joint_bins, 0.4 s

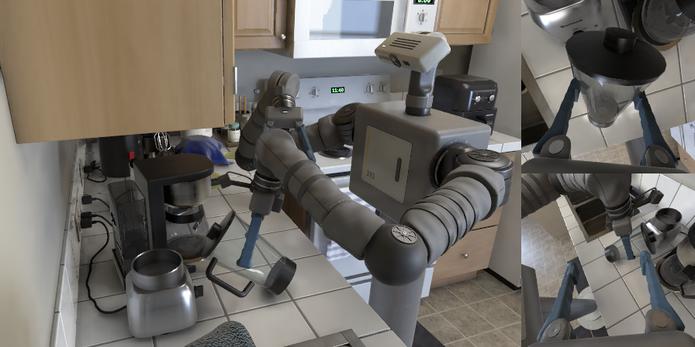R joints 57 35 -17 144 -129 118 -16, 363 -67 1192, 31 72 -62, 92 -39 0, 124. L joints 83 27 -73 111 -142 120 11, 500 36 1030, 20 -12 -97, -49 -87 0, 107. Camera 811 843 1559, -36 -86 -37, -92 38 1

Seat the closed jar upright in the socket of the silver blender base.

128 128 128 128 128 128 128 255 105 155 147 168 116 89 129 201
